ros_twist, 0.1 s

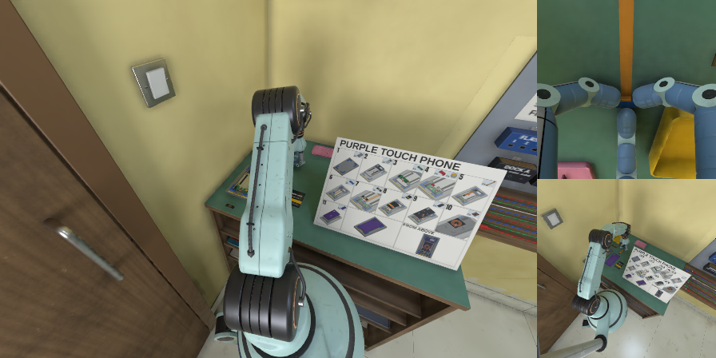R -236 -596 4, -1 1 -100, 46 -89 -1, 14, tips 0 -15 132, 13 8 133, -13 8 133. Base. Head -97 43. Camera -26 128 599, -9 -73 -68, -99 13 0

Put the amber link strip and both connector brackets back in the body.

twist: {linear: {x: 0.000, y: 0.000, z: 0.000}, angular: {x: 0.00, y: 0.00, z: 0.00}}
gripper: {position: 0.007}
thumb: {thumb_x: 0.000, thumb_y: 0.050, thumb_z: 0.001}
index: {index_x: -0.043, index_y: -0.033, index_z: -0.001}
middle: {middle_x: 0.041, middle_y: -0.031, middle_z: 0.001}
cmd_vel: {linear: {x: 0.000, y: 0.000}, angular: {z: 0.00}}
head: {pan: 0.00, tilt: 0.00}
